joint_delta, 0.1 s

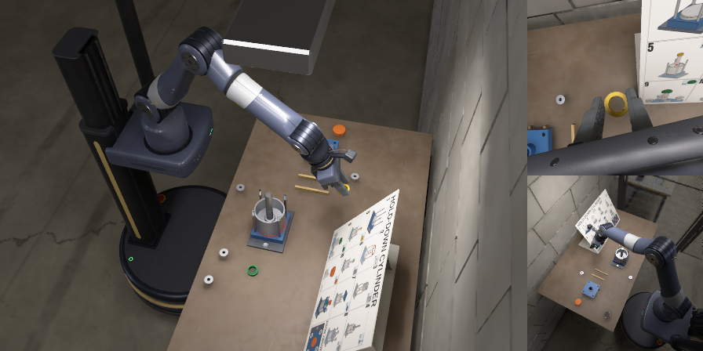R joints 19 44 65 20 47 139, 677 -157 185, 48 9 -87, 20 -98 0, 30. Torso joints 532. Base. Camera 755 -1036 1345, -21 58 -78, 96 27 -5

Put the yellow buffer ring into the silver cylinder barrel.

R547444574552520371488 B500500500
